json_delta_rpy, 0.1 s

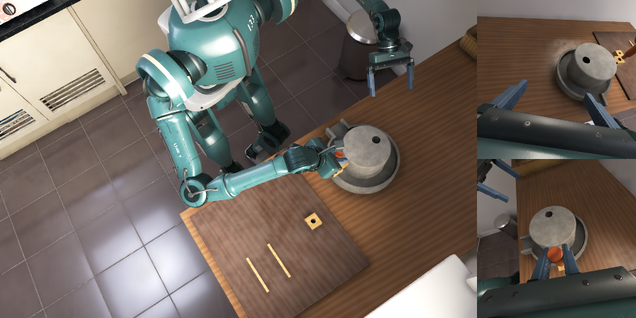R 509 15 189, 22 68 -70, 95 -31 0, 23. L 475 310 176, 58 -41 -70, -57 -82 0, 110. Base. Camera 712 -449 1274, -35 21 -91, 70 70 -11

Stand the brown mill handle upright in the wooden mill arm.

{"right": {"position": {"x": 0.8, "y": -0.8, "z": -3.1}, "grip": 0.00}}
